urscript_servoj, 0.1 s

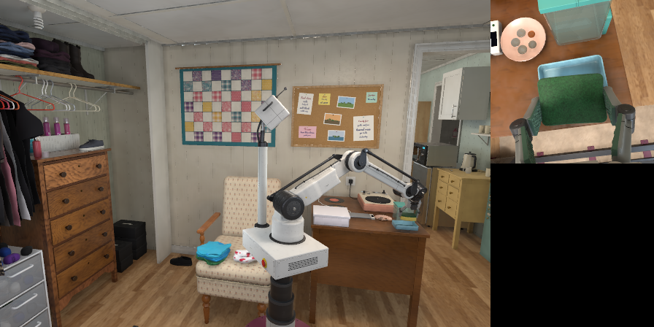R joints 7 62 117 27 76 -64, 958 -5 878, 30 40 -86, 80 -60 0, 85. Torso joints 295. Base. Camera -746 -1218 1528, 39 90 -17, 92 -40 0
servoj([0.1226, 1.0739, 2.0479, 0.4690, 1.3200, -1.1126])
rq_move(83)
set_torso([0.295])
set_base([0.000, 0.000, 0.0000])

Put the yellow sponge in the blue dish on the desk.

servoj([0.1056, 1.1151, 2.0394, 0.4668, 1.3166, -1.1048])
rq_move(85)
set_base([0.000, 0.000, 0.0002])
